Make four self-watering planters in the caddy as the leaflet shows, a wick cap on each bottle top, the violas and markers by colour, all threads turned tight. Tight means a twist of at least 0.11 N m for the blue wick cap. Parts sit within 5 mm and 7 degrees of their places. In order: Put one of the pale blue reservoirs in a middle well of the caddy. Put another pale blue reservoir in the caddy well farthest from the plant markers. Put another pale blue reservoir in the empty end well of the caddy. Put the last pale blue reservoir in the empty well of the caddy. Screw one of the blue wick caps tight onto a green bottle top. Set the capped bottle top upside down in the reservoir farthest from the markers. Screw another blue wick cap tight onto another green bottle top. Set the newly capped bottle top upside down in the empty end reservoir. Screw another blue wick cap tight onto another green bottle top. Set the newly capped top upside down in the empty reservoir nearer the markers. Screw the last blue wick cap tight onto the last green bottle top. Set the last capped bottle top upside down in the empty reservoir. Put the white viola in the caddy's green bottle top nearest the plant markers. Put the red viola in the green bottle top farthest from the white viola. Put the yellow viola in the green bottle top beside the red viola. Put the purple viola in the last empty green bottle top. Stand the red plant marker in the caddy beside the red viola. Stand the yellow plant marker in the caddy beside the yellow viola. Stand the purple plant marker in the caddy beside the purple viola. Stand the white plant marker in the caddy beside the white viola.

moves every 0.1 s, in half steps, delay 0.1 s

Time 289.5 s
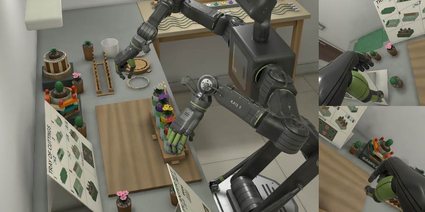C537 R450772674500600501402500480004t515532624i516558625m506544573r490540565l479539559e505721750 L506760549500600500580500560066t515494625i521413626m504412626r488412622l473411609e588735525

Rt500507498i501493498m500500497r500500497l501500497
Rt500499501i500503501m499500500r500500499l501500500 L501496504
R504498501t500498501i500503501m500500502r500500502l500500502
Rt500496502i499507502r500500502l500500502
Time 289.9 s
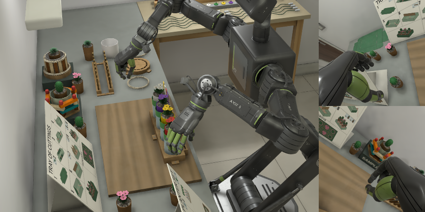C537 R450772674500600501402500480000t515535623i516557624m506544572r490540564l479539557e505721750 L506760550500600500580500560066t515494625i521413626m504412626r488412622l473411609e588735525

Rr500500502l500500501
Rm500500501 L503498503
hold
L501498502 B495499500
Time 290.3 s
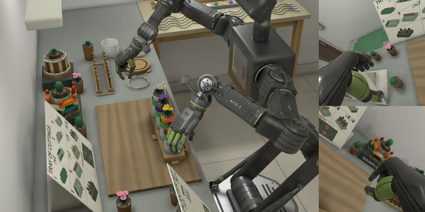C537 R450772674500600501402500480005t515532625i516561625m506544574r490540566l479539559e505721750 L506760550500600500580500560066t515494625i521413626m504412626r488412622l473411609e588735525

B483498500
B468497499
R513490507498500501500 B455496499
B447495499
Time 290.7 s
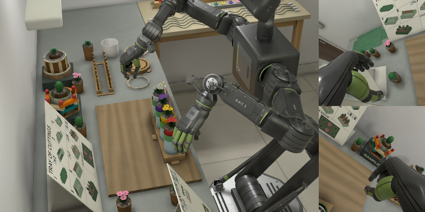C537 R458772677501600501402501480005t515532625i516561626m506544575r490540566l479539559e512720753 L514761552501600500580499560066t515494625i521413626m504412626r488412622l473411609e595735528

B443494499
B444494498
B449495498
B459496499
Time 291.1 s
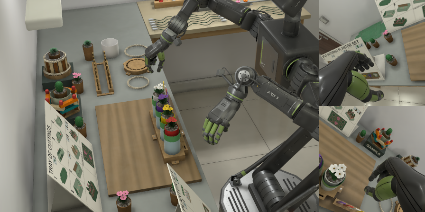C537 R484771686500600500402500481005t515532625i516561626m506544575r490540566l479539559e535721761 L539760561500600500580500560066t515494625i521413626m504412626r488412622l473411609e617735535

B472498500
B486499500
hold
hold
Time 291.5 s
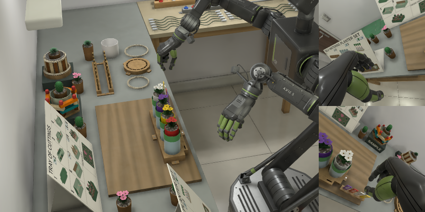C537 R494771689500600500402500481005t515532625i516561626m506544575r490540566l479539559e548721764 L549760564500600500580500560066t515494625i521413626m504412626r488412622l473411609e630735539

hold
hold
hold
hold
